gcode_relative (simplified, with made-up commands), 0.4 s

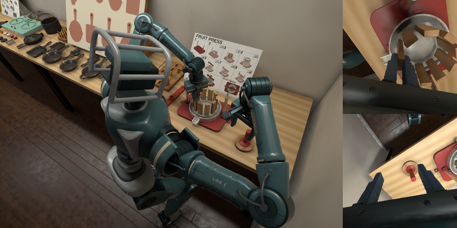R 287 -299 294, 1 1 -100, 0 100 1, 69. L 366 41 144, 1 0 -100, 96 -28 1, 11. Base. Camera -122 -503 896, 33 55 -77, 80 -59 -8

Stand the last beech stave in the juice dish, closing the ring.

T2 G91 G1 X0.0 Y-0.1 Z-18.0 A0.0 B0.0 C0.0 S0.0
